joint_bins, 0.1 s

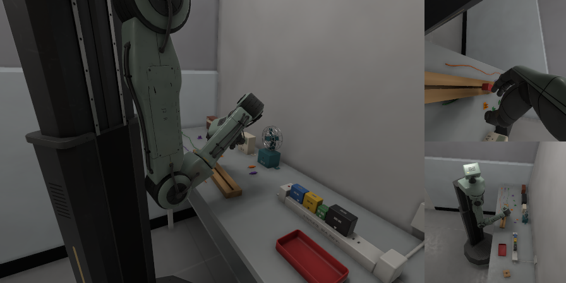R joints -56 -4 132 53 -108 -107, 136 381 970, 4 60 -80, -100 6 -1, 51, tips 19 21 149, 31 91 150, 8 91 150, -13 48 80. Torso joints 681. Base. Camera 332 -386 1287, -29 89 -36, 95 32 3

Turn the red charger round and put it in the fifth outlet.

122 132 123 132 126 121 112 128 128 128 128 128 128 128 128 128 128 128 128 128 128 128 128
